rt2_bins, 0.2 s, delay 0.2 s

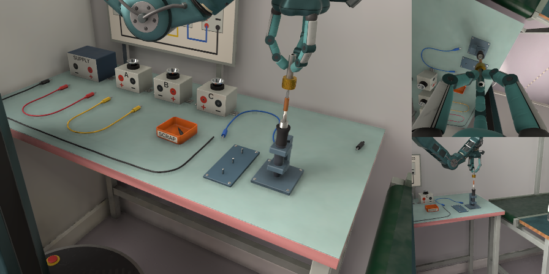R 578 -129 1078, 0 0 -100, -73 -68 0, 8, tips 0 -11 152, 11 6 153, -12 7 152. Camera 329 -806 1320, 11 86 -51, 99 -12 2

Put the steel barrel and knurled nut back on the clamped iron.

0 128 128 128 128 128 128 255 128 128 128 128 128 128 128 128 128
